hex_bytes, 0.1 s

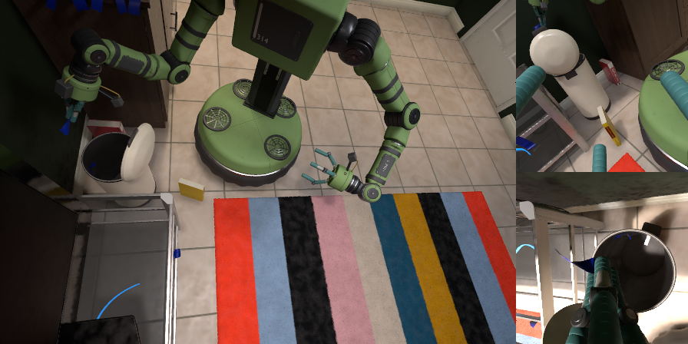R -392 727 445, -41 84 -35, -54 9 84, 3. L 346 767 390, -89 7 45, 44 -5 89, 102. Camera 1318, 19 90 39, 98 -21 0

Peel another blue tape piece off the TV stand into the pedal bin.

75983290177171E87CFFF800800800800800800000
